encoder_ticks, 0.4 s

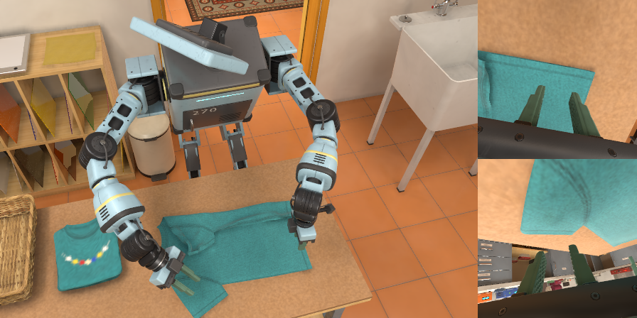R joints 127 34 -124 60 -22 37 114, 726 -223 875, 41 61 -68, -82 57 1, 35. L joints 126 10 -110 48 -73 81 -62, 667 134 878, -1 0 -100, 99 -11 -1, 37. Torso joints 372. Base. Camera 1291 -232 2048, -64 17 -75, 26 97 0
3488,2438,642,2726,1793,2468,3344,35,3477,2165,797,2589,1223,2968,1346,37,372,0,0,2048

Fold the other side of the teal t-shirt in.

3489,2439,642,2728,1792,2467,3344,35,3478,2166,797,2591,1223,2967,1347,37,372,15,-2,2048
